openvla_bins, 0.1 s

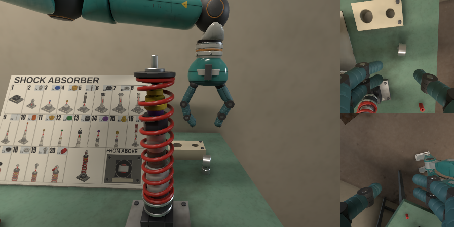R 363 31 -158, 0 96 28, -87 14 -47, 46, tips 0 -32 145, 12 31 146, -12 31 147. L 86 16 395, 0 96 28, 98 5 -18, 45, tips 0 33 146, 12 -29 147, -12 -29 147. Base. Head 46 17. Camera 291, 0 -96 -29

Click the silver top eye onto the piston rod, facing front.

128 128 128 128 128 128 94 128 128 128 128 128 128 128 128 128 130 140 135 128 128 128 87 128 129 128 128 127 128 128 127 128 128 128 128 128 128
